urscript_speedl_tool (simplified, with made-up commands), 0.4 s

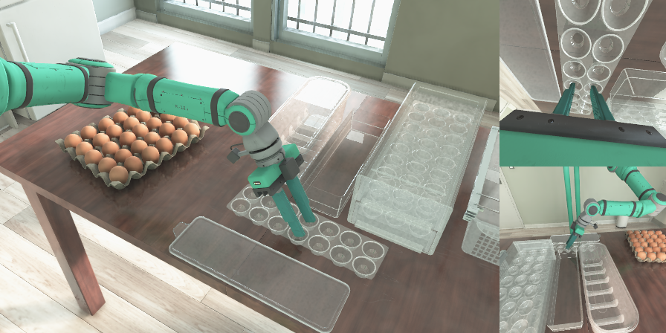R 119 690 617, 44 85 -30, 56 0 83, 38. Camera 726, 0 65 76, 100 0 0

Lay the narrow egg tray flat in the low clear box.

speedl(in_tool([0.001, 0.002, 0.001, 0.00, 0.00, 0.00]), a=5)
rq_move(255)
